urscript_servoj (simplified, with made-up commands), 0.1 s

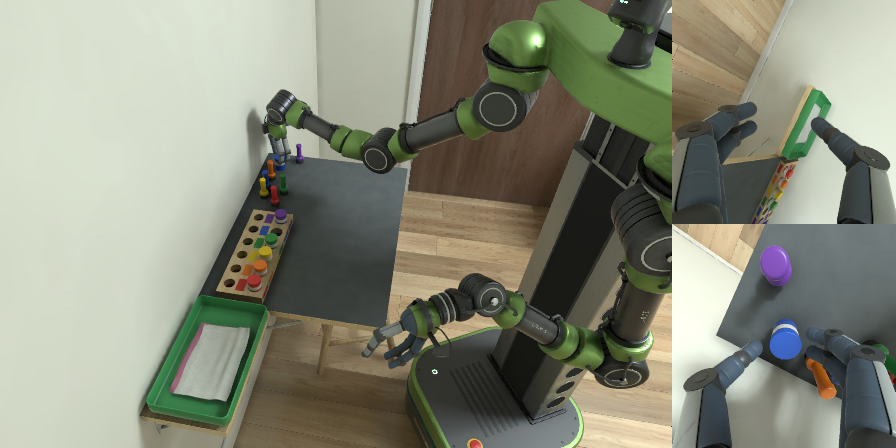R joints 50 44 59 -21 -68 -147, 496 -772 55, 0 0 -100, -16 99 0, 47, tips 0 -33 145, 12 32 146, -12 32 146. L joints -28 -17 139 -41 -46 -146, 499 109 162, 71 0 -71, 71 0 71, 60, tips 0 39 145, 12 -38 146, -12 -38 147. Torso joints 506. Base. Camera 764 595 1045, -24 -68 -69, -95 33 0
right: servoj([0.8714, 0.7601, 1.0311, -0.3658, -1.1937, -2.5702])
right: rq_move(159)
right: set_thumb([0.000, -0.033, 0.145])
right: set_index([0.012, 0.032, 0.146])
right: set_middle([-0.012, 0.032, 0.146])
left: servoj([-0.4882, -0.2921, 2.4306, -0.7142, -0.8019, -2.5552])
left: rq_move(134)
left: set_thumb([0.000, 0.039, 0.145])
left: set_index([0.012, -0.038, 0.146])
left: set_middle([-0.012, -0.038, 0.147])
set_torso([0.506])
set_base([0.000, 0.000, 0.0000])

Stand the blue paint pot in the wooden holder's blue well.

right: servoj([0.8711, 0.7564, 1.0160, -0.3689, -1.1756, -2.5627])
right: rq_move(160)
set_base([0.000, 0.000, -0.0001])
